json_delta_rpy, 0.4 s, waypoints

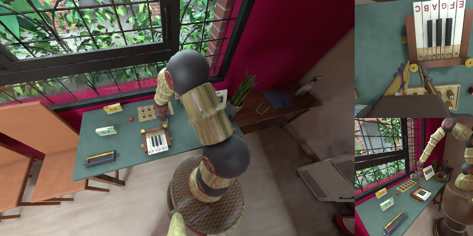R 497 11 76, 1 0 -100, 28 96 0, 26. Base. Camera 39 158 905, 47 -26 -84, -48 -88 0

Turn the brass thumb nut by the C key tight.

{"arm": {"position": {"x": -0.6, "y": -0.3, "z": 0.1}, "rotation": {"roll": -0.1, "pitch": -0.1, "yaw": -53.5}, "grip": 0.12}, "base": {"forward": -0.2, "left": -0.5, "turn_left": 0.0}}
